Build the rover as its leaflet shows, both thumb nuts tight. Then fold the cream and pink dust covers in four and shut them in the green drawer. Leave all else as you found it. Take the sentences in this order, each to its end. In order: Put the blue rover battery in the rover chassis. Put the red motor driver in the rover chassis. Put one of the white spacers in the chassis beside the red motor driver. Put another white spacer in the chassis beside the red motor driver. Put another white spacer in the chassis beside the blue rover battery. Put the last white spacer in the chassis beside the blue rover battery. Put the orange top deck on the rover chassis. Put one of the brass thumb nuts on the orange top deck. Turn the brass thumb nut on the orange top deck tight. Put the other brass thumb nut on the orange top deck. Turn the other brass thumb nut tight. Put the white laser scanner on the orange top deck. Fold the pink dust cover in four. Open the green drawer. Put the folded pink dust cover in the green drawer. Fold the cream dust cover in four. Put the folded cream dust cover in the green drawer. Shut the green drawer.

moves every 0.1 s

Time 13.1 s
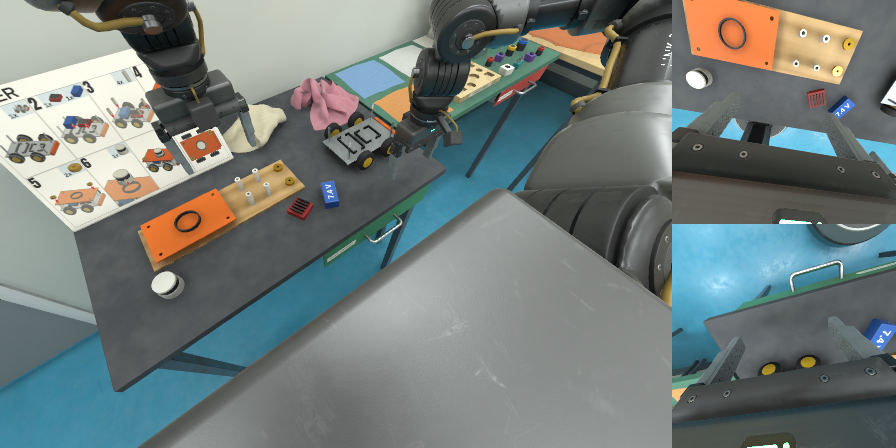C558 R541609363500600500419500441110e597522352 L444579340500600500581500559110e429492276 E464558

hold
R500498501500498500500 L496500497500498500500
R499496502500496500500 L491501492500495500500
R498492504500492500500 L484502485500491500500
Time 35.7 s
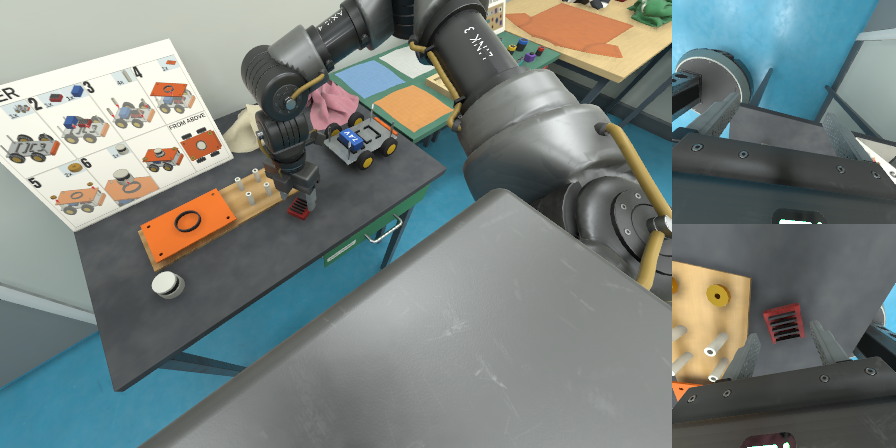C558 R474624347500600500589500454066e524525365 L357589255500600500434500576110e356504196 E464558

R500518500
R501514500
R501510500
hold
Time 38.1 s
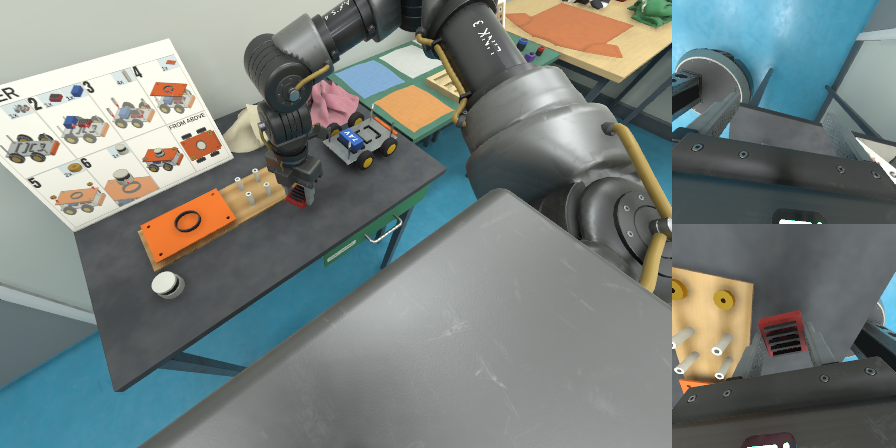C558 R475618348500600500588500452049e526522365 L357589255500600500434500576110e356504196 E464558

R514469519500506500500
R520476527500507500500
R523481531500507500500
R525483534500507500500
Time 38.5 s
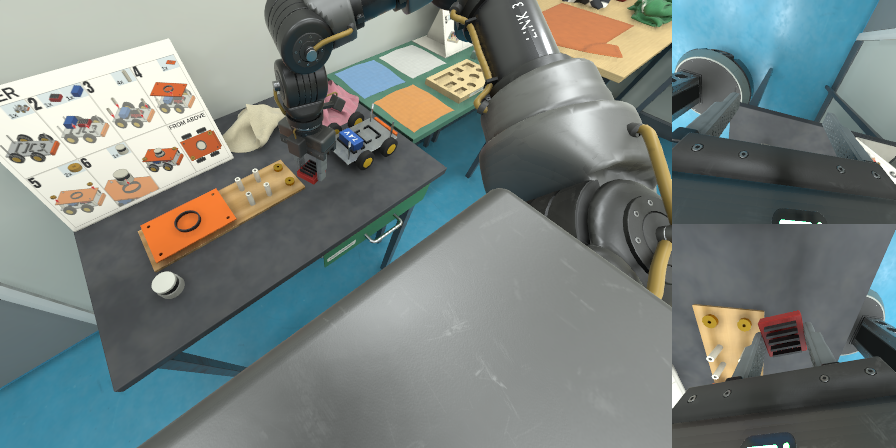C558 R482609358500600500583500445049e538516365 L357589255500600500434500576110e356504196 E464558

R525483534500507500500
R525483534500507499500e526492498
R524485534501507499500e522491497
R525488536501508500500e521494497
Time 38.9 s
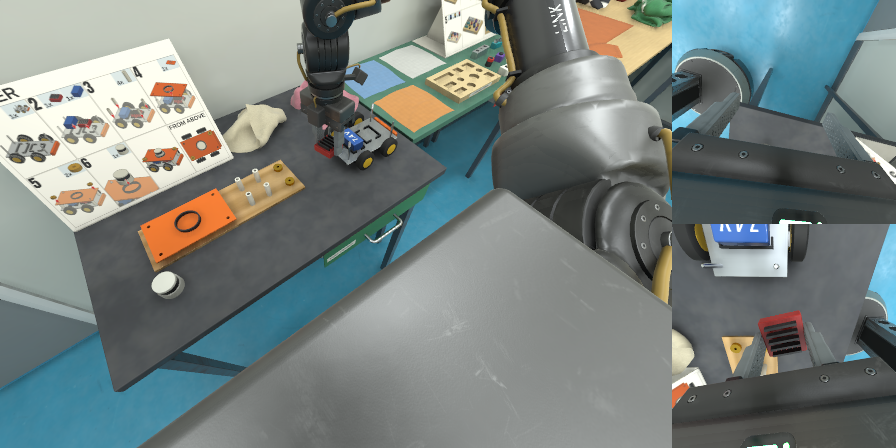C558 R494602374500600500577500436049e549513364 L357589255500600500434500576110e356504196 E464558

R525492536500508500500
R525496537500507500500
R524498538500507500500
R524500538501507500500
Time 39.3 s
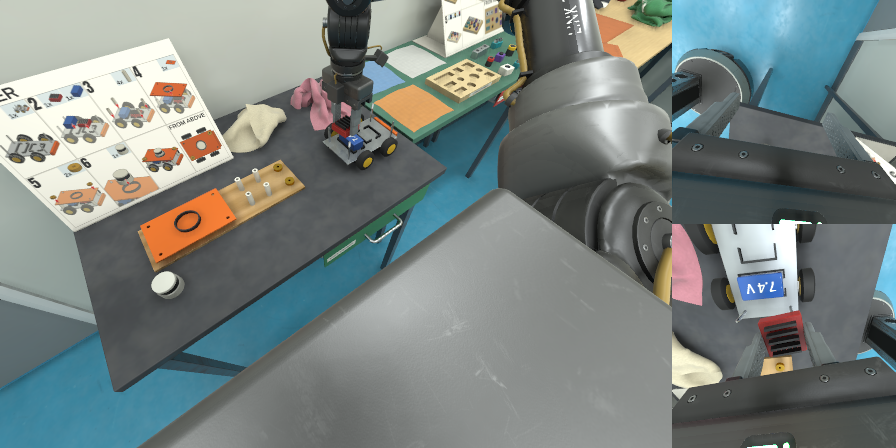C558 R504600390500600499569500428049e556514364 L357589255500600500434500576110e355504196 E464558

R525500538501507499500
R525501538501507499500
R524504536501507500500
R523512530500505500500
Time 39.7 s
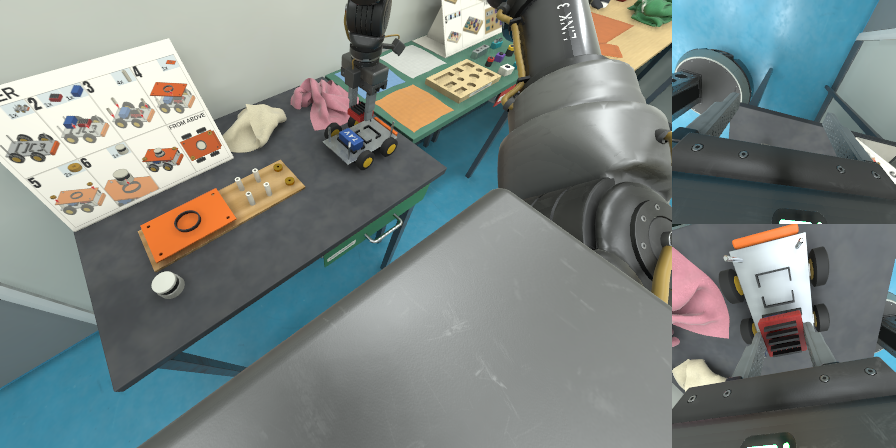C558 R514601405500600500562500421049e558516365 L357589255500600500434500576110e356504196 E464558

R521520523500503500500e500510503
R515526515
R510527508
R505526504
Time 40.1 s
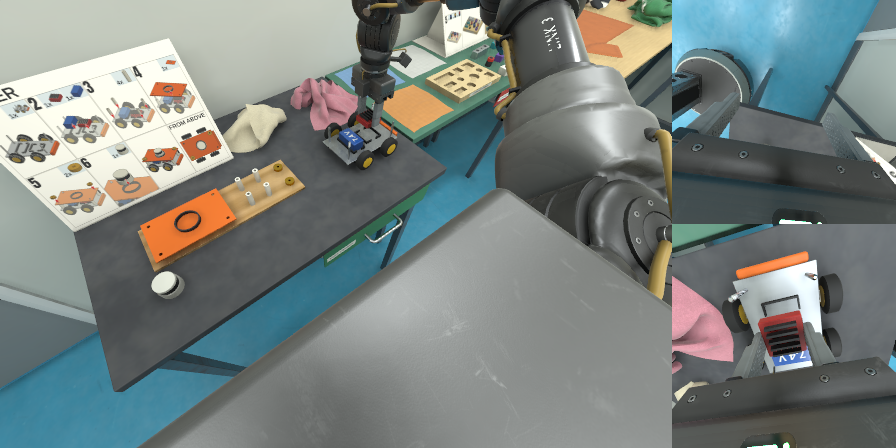C558 R520612410500600500561500420049e558522366 L357589255500600500434500576110e356504196 E464558

R501522501
R500517500e501515503
R500511500e503513502
R500505500
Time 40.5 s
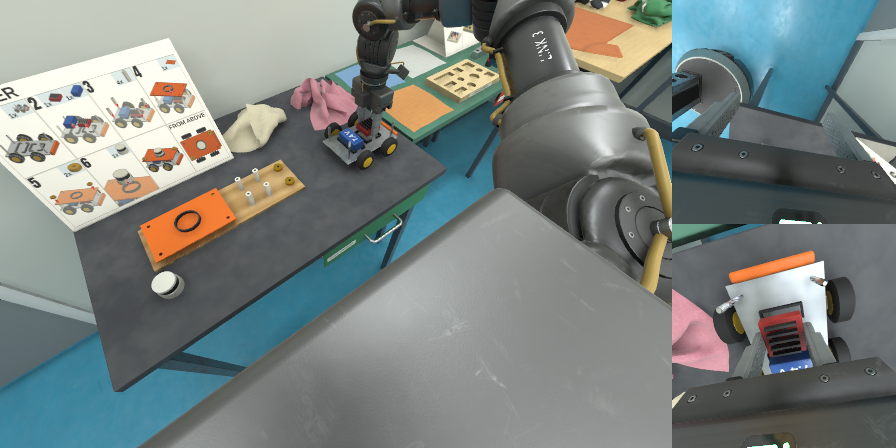C558 R520618411500600500561500421049e558527367 L357589255500600500434500576110e356504196 E464558

hold
hold
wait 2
R501501500
R501502500
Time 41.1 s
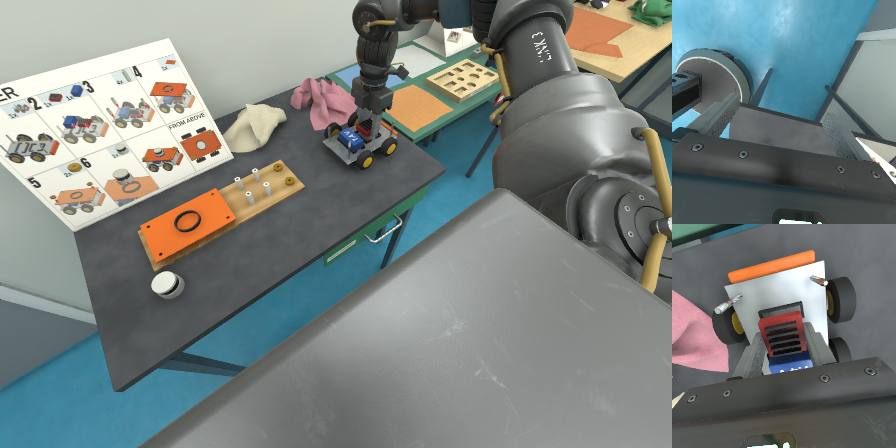C558 R520618411500600500561500421049e558528367 L357589255500600500434500576110e356504196 E464558

R502503500
R501504500
R501504500
R500504500
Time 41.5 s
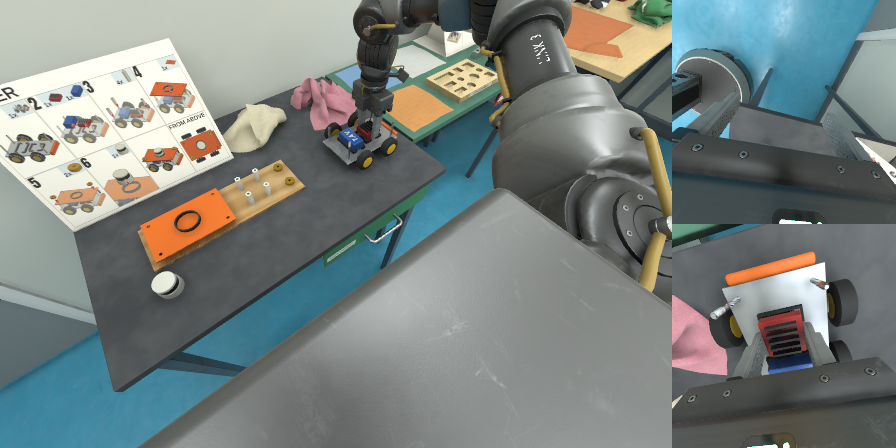C558 R520620411500600500561500420049e558529368 L357589255500600500434500576110e356504196 E464558

R500504499
R500505499
R500505500
R500504500
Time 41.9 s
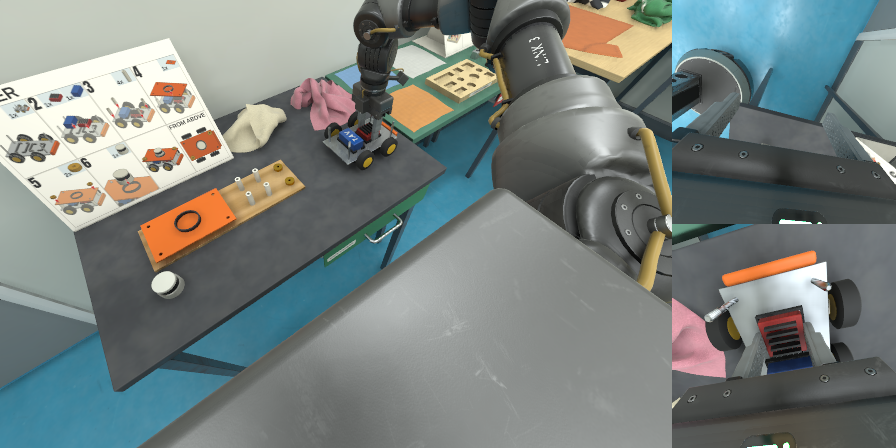C558 R520622411500600500561500420049e558530368 L357589255500600500434500576110e356504196 E464558

R500505500
R500506500
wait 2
R501504500
R501502500
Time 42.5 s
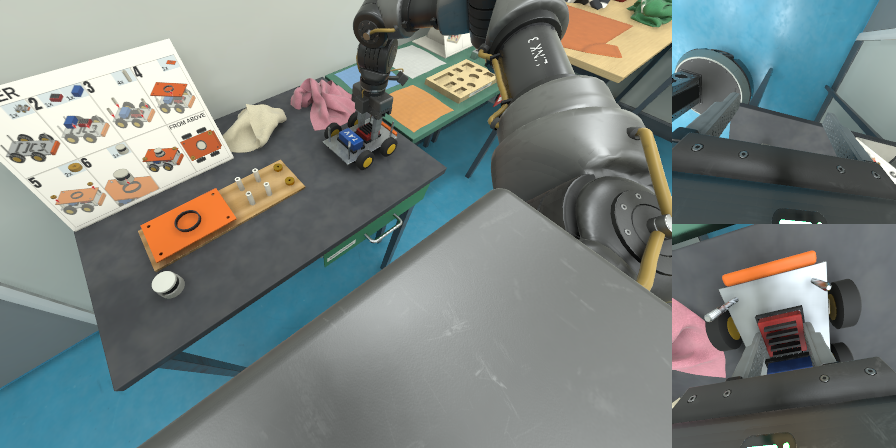C558 R520622411500600500561500420049e558530368 L357589255500600500434500576110e356504196 E464558

R500500500
R500499500
hold
hold
hold
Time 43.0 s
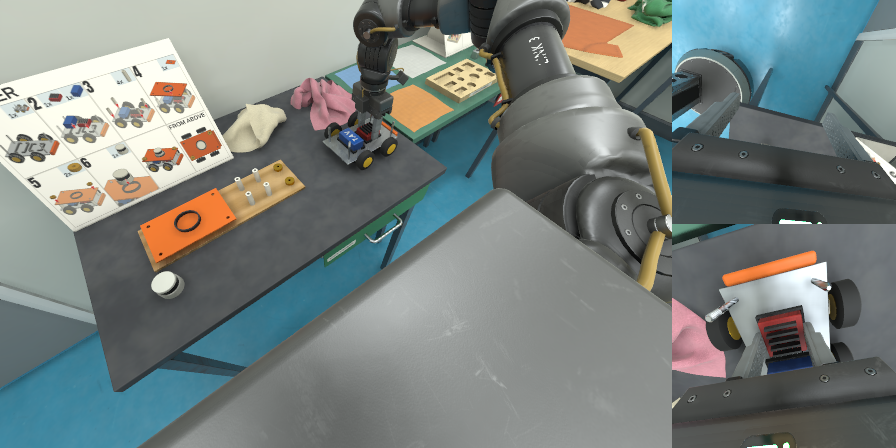C558 R520621411500600500561500420049e558530368 L357589255500600500434500576110e356504196 E464558

R500499500
hold
R500498500
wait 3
R500500500500500500510
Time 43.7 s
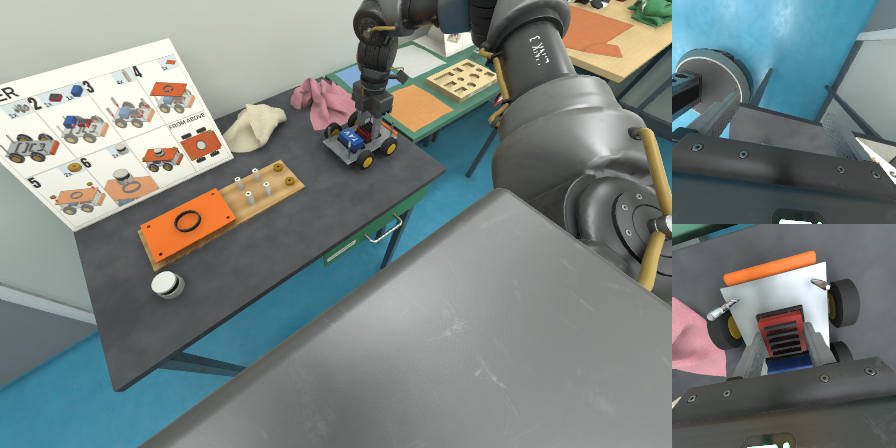C558 R520621411500600500561500420049e558530368 L357589255500600500434500576110e356504196 E464558

R501500500500500500507
hold
R500500500
hold
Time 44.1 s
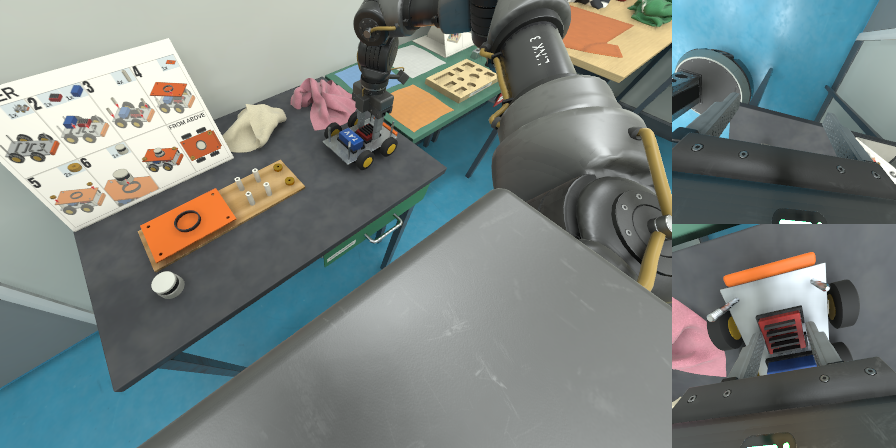C558 R520621411500600500561500420056e558530368 L357589255500600500434500576110e356504196 E464558

hold
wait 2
R500500499500500500460
R500500499500500500460
R500500500500500500460
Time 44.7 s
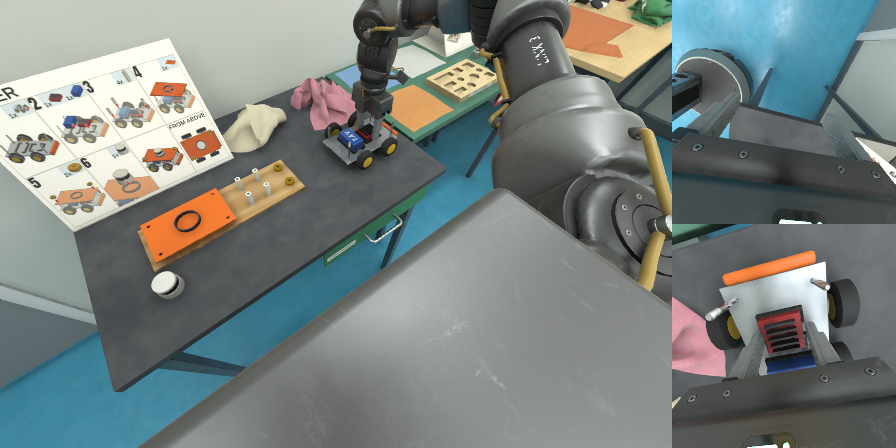C558 R520621411500600500561500420050e558530368 L357589255500600500434500576110e356504196 E464558

hold
R500500500500500500490
R500500500500500500490
R500500500500500500490
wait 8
R500502500
R500503500
R500505500
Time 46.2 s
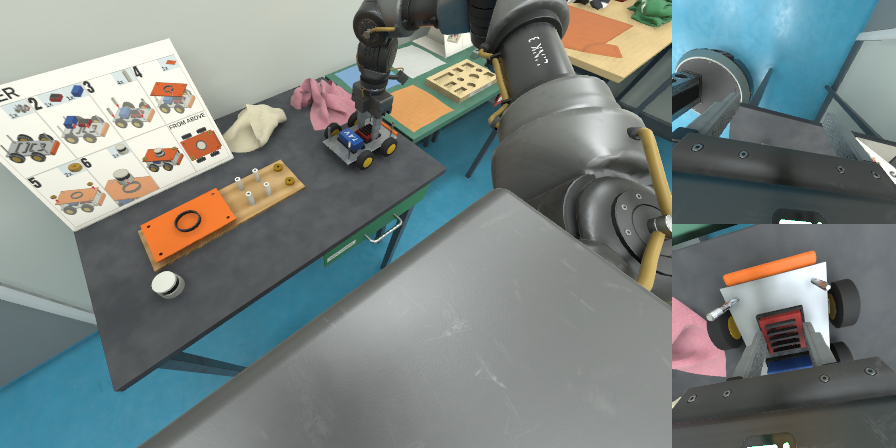C558 R520621411500600500561500420049e558530368 L357589255500600500434500576110e356504196 E464558

R500507500
R500508500
R501509500
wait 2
R501507500
R501504500
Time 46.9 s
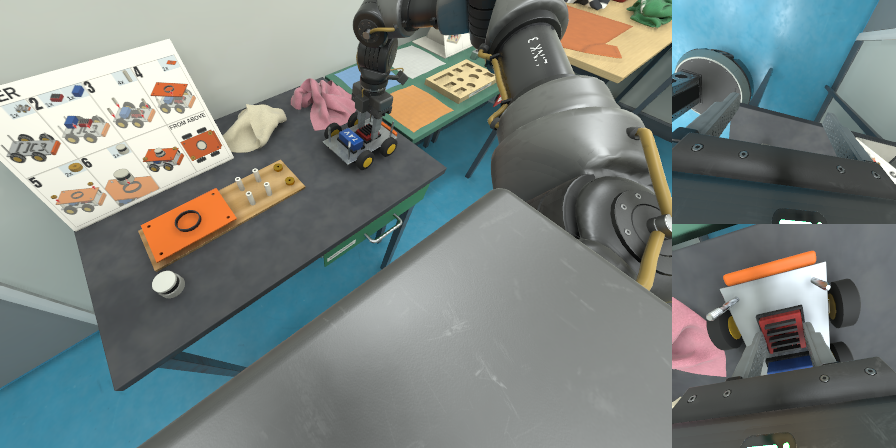C558 R520621411500600500561500420049e558530368 L357589255500600500434500576110e356504196 E464558

R501501500
R500498500
hold
hold
